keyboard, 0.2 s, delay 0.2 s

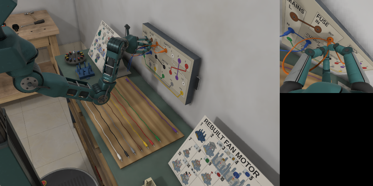R 54 547 1065, 83 31 47, 53 -18 -83, 0, tips 0 -3 152, 12 7 152, -6 3 154. Base. Camera 1766, 1 63 77, 100 -2 0

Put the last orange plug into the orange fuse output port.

> a2
